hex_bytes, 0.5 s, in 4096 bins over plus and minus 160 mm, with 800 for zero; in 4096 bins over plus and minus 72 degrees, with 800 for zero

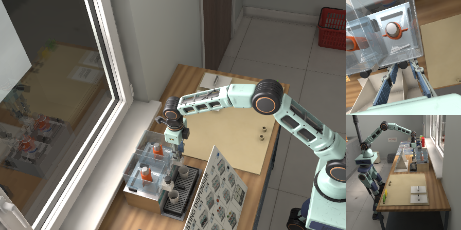R -91 1377 994, 0 100 0, 35 0 94, 39. Base. Camera 1583, -6 75 66, 100 8 0

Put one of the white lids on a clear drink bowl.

7E784E5CC800800800626800800800
